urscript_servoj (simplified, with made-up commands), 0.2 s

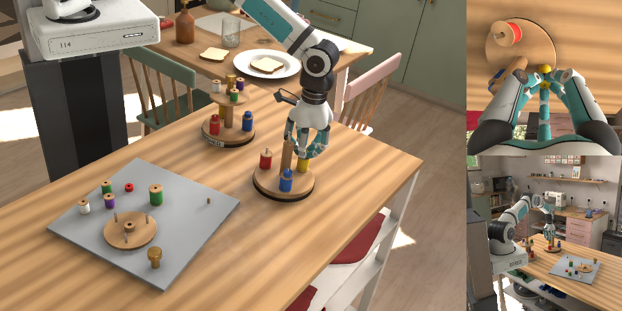R joints -35 66 54 0 59 -22, 639 411 83, 0 0 -100, 53 85 0, 16, tips 0 -15 146, 15 -5 145, 10 13 146, -9 13 146, -14 -5 146. Torso joints 724. Base. Camera 1370 -234 754, -69 41 -59, 48 88 5
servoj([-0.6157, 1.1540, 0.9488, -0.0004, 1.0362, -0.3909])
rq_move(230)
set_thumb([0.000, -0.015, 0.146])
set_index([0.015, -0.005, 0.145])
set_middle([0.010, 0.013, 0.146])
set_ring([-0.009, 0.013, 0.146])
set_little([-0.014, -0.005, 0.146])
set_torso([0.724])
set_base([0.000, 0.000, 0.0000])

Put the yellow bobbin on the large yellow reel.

servoj([-0.6161, 1.1566, 0.9503, -0.0002, 1.0329, -0.3907])
rq_move(254)
set_thumb([0.000, -0.005, 0.140])
set_index([0.003, 0.000, 0.138])
set_middle([0.002, 0.000, 0.138])
set_ring([-0.002, 0.000, 0.137])
set_little([-0.001, 0.001, 0.138])
set_base([0.000, 0.000, 0.0001])
